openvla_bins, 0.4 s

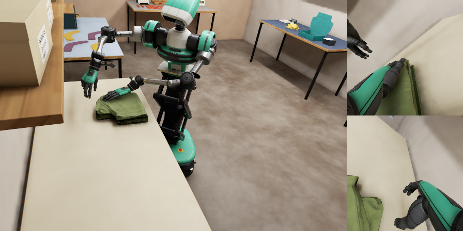R -489 -136 1492, -19 80 56, -20 53 -82, 72, tips 15 3 124, 24 90 126, 6 90 126, -10 40 66, -21 39 60. L -395 -92 1727, -37 84 38, 81 10 57, 24, tips 56 -104 74, 27 -139 102, 5 -147 108, -16 -140 103, -40 -122 86. Base. Camera 1748, 9 -82 -56

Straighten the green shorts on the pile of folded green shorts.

128 128 128 128 128 128 192 128 128 128 128 128 128 128 128 128 128 128 128 128 128 128 131 116 119 128 128 128 72 128 128 128 128 125 125 128 123 123 127 124 124 128 128 128 128 128 128
